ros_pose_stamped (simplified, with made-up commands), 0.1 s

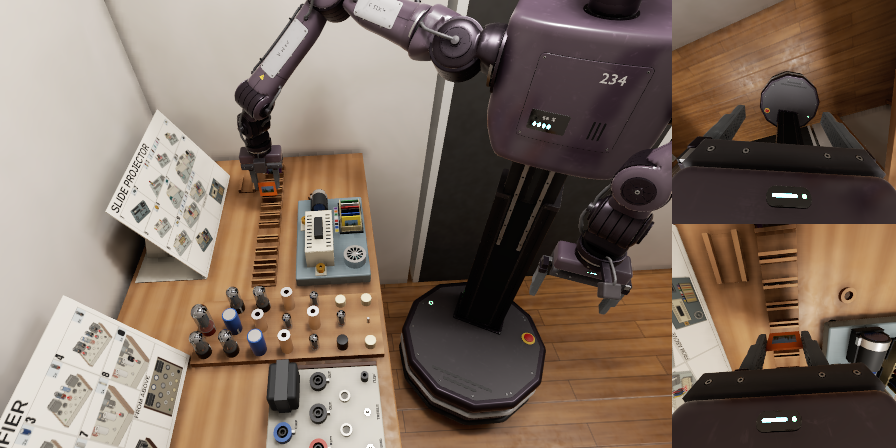R 170 -686 100, 0 -1 -100, -48 88 -1, 49. L 305 97 197, 0 0 -100, 8 -100 0, 110. Base. Camera 866 -84 864, -60 -33 -73, -44 90 -4
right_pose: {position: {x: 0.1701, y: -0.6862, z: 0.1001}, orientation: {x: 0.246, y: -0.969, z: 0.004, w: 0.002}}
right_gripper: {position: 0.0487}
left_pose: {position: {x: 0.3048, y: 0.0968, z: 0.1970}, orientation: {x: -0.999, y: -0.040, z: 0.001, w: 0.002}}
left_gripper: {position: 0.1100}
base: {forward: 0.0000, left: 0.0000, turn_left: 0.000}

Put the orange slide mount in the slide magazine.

right_pose: {position: {x: 0.1656, y: -0.6662, z: 0.1275}, orientation: {x: 0.246, y: -0.969, z: 0.001, w: 0.002}}
right_gripper: {position: 0.0377}
left_pose: {position: {x: 0.3049, y: 0.0968, z: 0.1970}, orientation: {x: -0.999, y: -0.040, z: 0.001, w: 0.001}}
base: {forward: 0.0002, left: 0.0000, turn_left: 0.000}
